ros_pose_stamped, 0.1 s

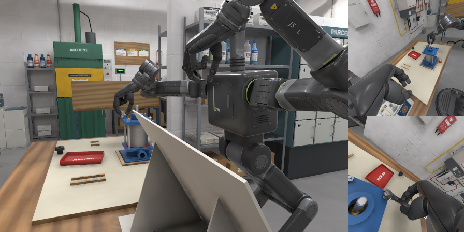R 475 -187 182, 4 -8 -100, 97 -23 6, 9, tips 15 34 124, 24 58 126, 7 59 127, -10 43 56, -22 42 51. L 361 331 343, -22 -31 -93, -82 58 0, 14, tips 15 -32 125, 24 -62 125, 6 -61 125, -10 -40 66, -21 -39 59. Base. Camera 660 886 343, -36 -92 -16, -93 37 1
right_pose: {position: {x: 0.4749, y: -0.1866, z: 0.1819}, orientation: {x: 0.785, y: 0.617, z: -0.012, w: 0.045}}
right_gripper: {position: 0.0094}
right_thumb: {thumb_x: 0.0154, thumb_y: 0.0343, thumb_z: 0.1242}
right_index: {index_x: 0.0241, index_y: 0.0582, index_z: 0.1262}
right_middle: {middle_x: 0.0075, middle_y: 0.0592, middle_z: 0.1267}
right_ring: {ring_x: -0.0100, ring_y: 0.0429, ring_z: 0.0560}
right_little: {little_x: -0.0220, little_y: 0.0420, little_z: 0.0508}
left_pose: {position: {x: 0.3611, y: 0.3312, z: 0.3428}, orientation: {x: 0.452, y: -0.871, z: 0.088, w: 0.170}}
left_gripper: {position: 0.0144}
left_thumb: {thumb_x: 0.0147, thumb_y: -0.0321, thumb_z: 0.1245}
left_index: {index_x: 0.0237, index_y: -0.0616, index_z: 0.1253}
left_middle: {middle_x: 0.0058, middle_y: -0.0614, middle_z: 0.1249}
left_ring: {ring_x: -0.0095, ring_y: -0.0399, ring_z: 0.0655}
left_little: {little_x: -0.0215, little_y: -0.0386, little_z: 0.0593}
base: {forward: 0.0000, left: 0.0000, turn_left: 0.000}

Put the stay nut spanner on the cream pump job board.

right_pose: {position: {x: 0.4777, y: -0.1865, z: 0.1814}, orientation: {x: 0.755, y: 0.655, z: -0.014, w: 0.041}}
right_gripper: {position: 0.0000}
right_thumb: {thumb_x: 0.0172, thumb_y: 0.0421, thumb_z: 0.1221}
right_index: {index_x: 0.0231, index_y: 0.0514, index_z: 0.1237}
right_middle: {middle_x: 0.0061, middle_y: 0.0479, middle_z: 0.1217}
right_ring: {ring_x: -0.0101, ring_y: 0.0427, ring_z: 0.0559}
right_little: {little_x: -0.0216, little_y: 0.0420, little_z: 0.0507}
left_pose: {position: {x: 0.3599, y: 0.3313, z: 0.3432}, orientation: {x: 0.452, y: -0.871, z: 0.089, w: 0.170}}
left_gripper: {position: 0.0147}
left_thumb: {thumb_x: 0.0148, thumb_y: -0.0318, thumb_z: 0.1246}
left_middle: {middle_x: 0.0058, middle_y: -0.0615, middle_z: 0.1250}
left_ring: {ring_x: -0.0095, ring_y: -0.0399, ring_z: 0.0656}
left_little: {little_x: -0.0213, little_y: -0.0386, little_z: 0.0594}
base: {forward: 0.0000, left: 0.0001, turn_left: 0.000}
